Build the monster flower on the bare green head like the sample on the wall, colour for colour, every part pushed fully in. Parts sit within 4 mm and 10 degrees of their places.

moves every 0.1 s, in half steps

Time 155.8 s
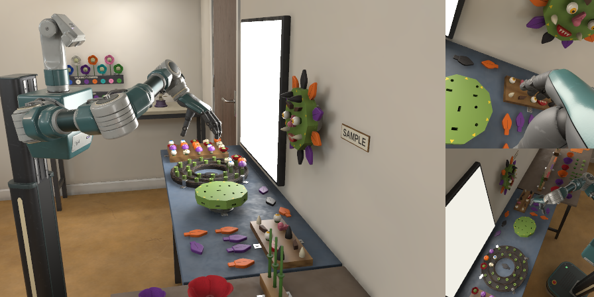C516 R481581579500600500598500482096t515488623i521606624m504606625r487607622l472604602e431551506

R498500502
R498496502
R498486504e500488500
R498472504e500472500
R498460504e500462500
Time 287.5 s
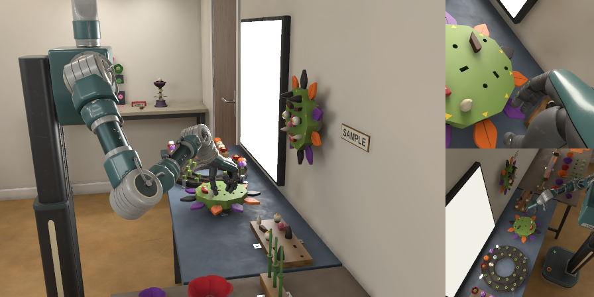C516 R501625563500600499582501557033t515523625i524571625m506571625r490540566l479539559e449589474

R580500424502460500500
R588502426500462500500
R596504428500462500500
R604516430502460500500
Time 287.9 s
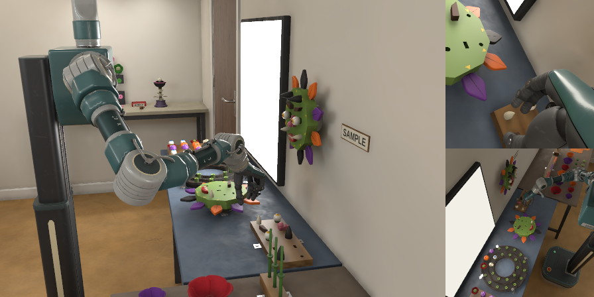C516 R521626546500600499562501578033t515523625i524571625m506571625r490540566l479539559e455575464

R608534430502460498500
R600554438500464498500
R590568448500468498500
R564568464500476498500
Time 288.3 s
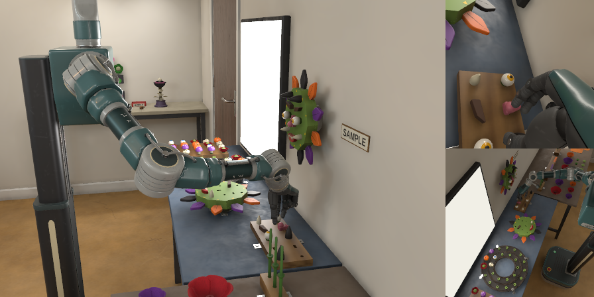C516 R543636533500600500539500592033t515523625i524571625m506571625r490540566l479539559e465575472

R538558476500484498500
R516536488
R504514496
hold
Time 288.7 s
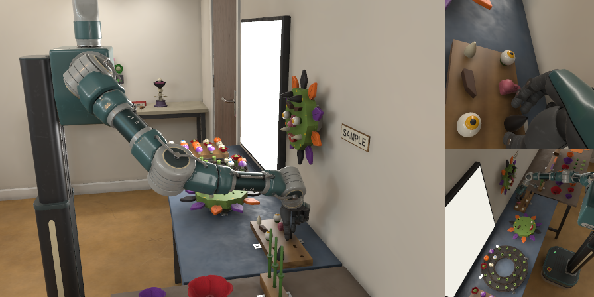C516 R549645529500600501533499595033t515523625i524571625m506571625r490540566l479539559e468577480

hold
R496500500498500500500t500503500i500498500m500499500
R496502498496500502500t500506500i500495500m500496500
Ri500495500
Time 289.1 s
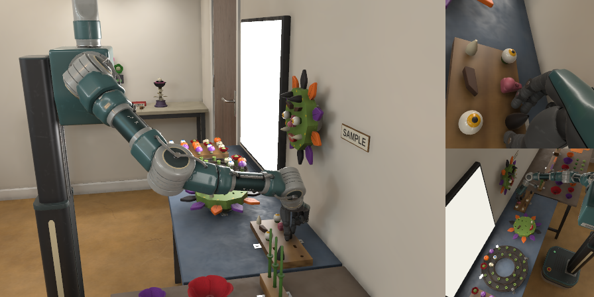C516 R549645529500600499533501594029t515525625i524569625m506570625r490540566l479539559e469577480

R498500502t500506500i500495500m500496500
Rt500505500i500495500m500496500
Rt500505500i500495500m500496500
Rt500505500i500494500m500496500
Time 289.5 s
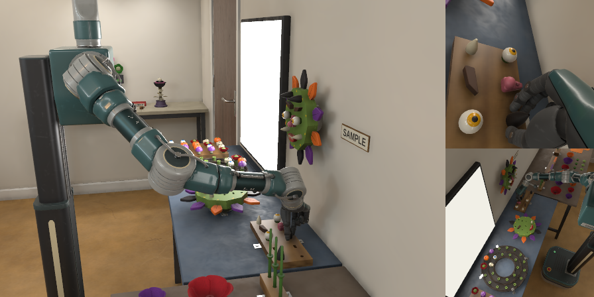C516 R549646529500600499533501595018t515531625i524563626m506564625r490540566l479539559e469577480

Rt500500499i500499499m500496500
R498494500t500500499i500500499m500498500
R498490500t501508498i499496499m500498499
R496482502t501514497i499493499m500497499r500500497l500500498
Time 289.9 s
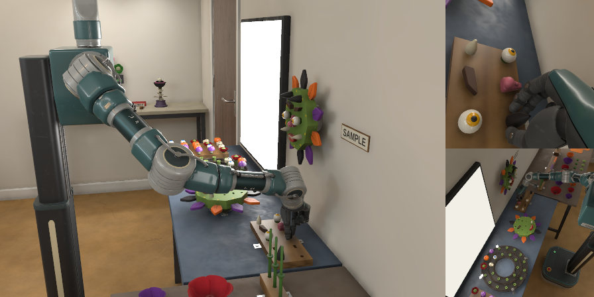C516 R549645528500600499533501594017t515531624i524562625m506562625r490540566l479539559e469577480

R494474504l501500497
R490458516i499493498m500496498r500500497
R482444534r500500497l501501497
R468436564r500500497
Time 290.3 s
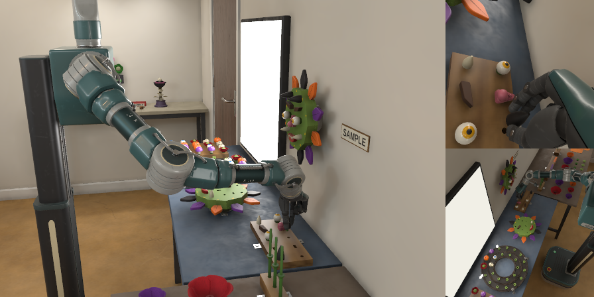C516 R547637532500600499533501594015t515533625i524562626m506563625r490540562l479539556e468575477

R456436590l500500498
R448448606r500500497l500500498
R444464612
R442480616
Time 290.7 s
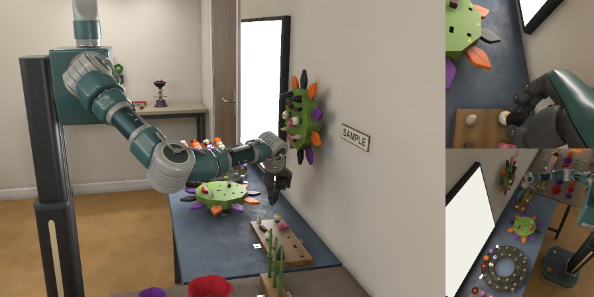C516 R537626553500600499533501595015t515533625i524562626m506563625r490540559l479540553e469575478

R444490616r500501498l500501498
R444498614
R442500614
R442498614t502511497i498493498r500501499l500501499
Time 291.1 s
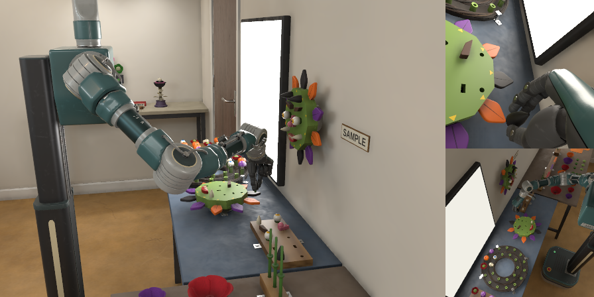C516 R525625577500600499533501594015t515533625i524562626m506563625r490541557l479540552e472580488

R444500612e516518566
R448504604
R454508590r499501499l500501500
R468512564
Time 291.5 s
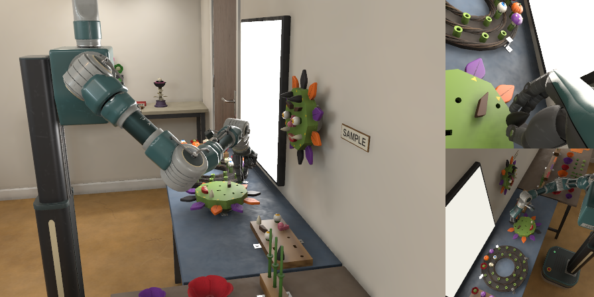C516 R514626600500600499533501594015t515533625i524562626m506563625r490542556l478541551e474584503

R480516538
R490512516
Ri499492497r500501500
Rt501512496
